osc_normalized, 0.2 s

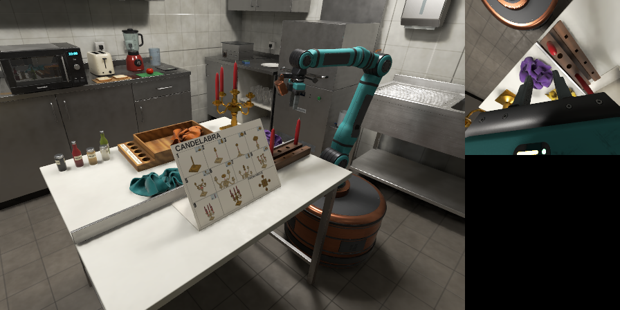R 227 340 241, 3 2 -100, -73 68 -1, 40. Base. Camera -337 1586 663, 53 -70 -47, -79 -61 2

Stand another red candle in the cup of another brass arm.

[-0.131, 0.005, -0.107, -0.013, 0.012, 0.000, 0.28, 0.000, 0.000, 0.000]
